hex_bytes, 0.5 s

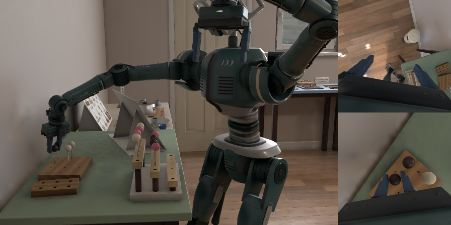R -500 475 1528, -22 96 17, 62 0 78, 33. L 121 59 918, -11 98 -18, -88 -1 47, 110. Base. Camera 567, 0 21 98, 100 2 0

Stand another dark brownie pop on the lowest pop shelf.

81A8007A7800800800C23800800800800800800000800800800
